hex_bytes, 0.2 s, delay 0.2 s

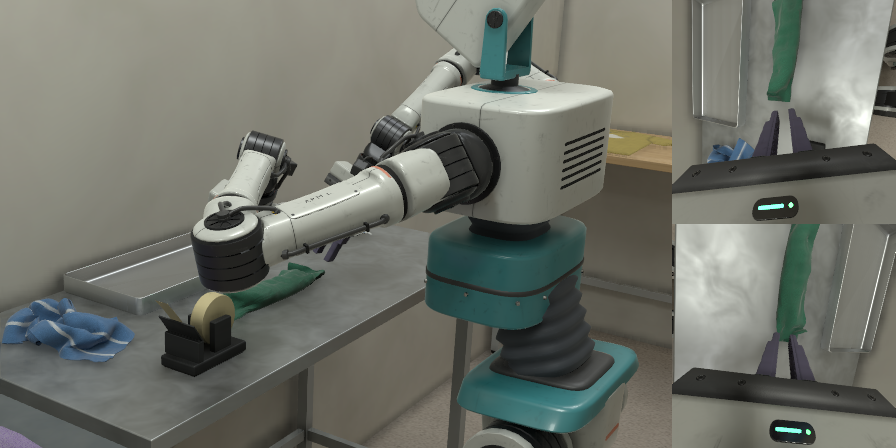R -1 563 1742, -44 90 4, -76 -40 51, 18. L -151 533 1494, -20 90 39, 89 33 -31, 18. Base. Camera 1446, 1 28 96, 100 -3 0

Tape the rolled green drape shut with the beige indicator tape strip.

7EA8437DA8AB838832DCE72E7916CB74082F689DB6800800800
